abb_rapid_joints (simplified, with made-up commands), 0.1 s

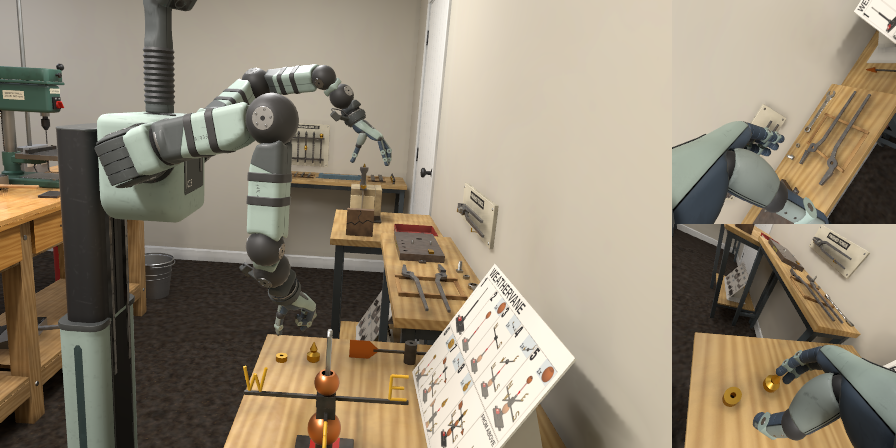R joints 113 11 -11 120 -45 13 -59, 382 -139 96, -19 20 -96, 73 68 -1, 46, tips 13 10 104, 20 69 105, 6 69 105, -8 34 55. L joints 150 52 42 94 56 -17 -58, 542 334 413, -1 0 -100, -98 17 1, 81, tips 13 10 103, 18 -89 104, 3 -89 105, -11 -90 102. Torso joints 822. Base. Camera 496 -1206 582, -3 97 -23, 100 4 5
T_ROB_R: MoveAbsJ [113.1,10.7,-10.6,119.5,-45.2,13.1,-59.1], v10, fine, tool0;
T_ROB_R: g_MoveTo 46.1;
T_ROB_R: Set_thumb [12.5,10.0,104.3];
T_ROB_R: Set_index [20.0,68.7,105.3];
T_ROB_R: Set_middle [5.6,68.7,105.5];
T_ROB_R: Set_ring [-8.4,33.6,55.5];
T_ROB_L: MoveAbsJ [150.4,52.1,41.8,94.2,56.4,-16.9,-57.9], v10, fine, tool0;
T_ROB_L: g_MoveTo 80.6;
T_ROB_L: Set_thumb [12.6,10.3,103.3];
T_ROB_L: Set_index [17.7,-89.0,104.3];
T_ROB_L: Set_middle [3.4,-89.5,105.3];
T_ROB_L: Set_ring [-10.6,-90.1,102.1];
Set_torso [821.9];
Set_base [0.0,0.0,0.0];

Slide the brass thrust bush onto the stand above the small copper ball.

T_ROB_R: MoveAbsJ [108.3,8.3,-7.3,117.5,-44.3,16.4,-60.2], v300, fine, tool0;
T_ROB_R: g_MoveTo 45.7;
T_ROB_R: Set_thumb [12.9,10.0,104.3];
T_ROB_R: Set_index [20.3,68.3,105.3];
T_ROB_R: Set_middle [5.9,68.8,105.4];
T_ROB_R: Set_ring [-8.4,33.6,55.6];
T_ROB_L: MoveAbsJ [150.4,52.1,41.8,94.3,56.4,-16.9,-57.9], v10, fine, tool0;
Set_base [0.0,0.2,0.0];
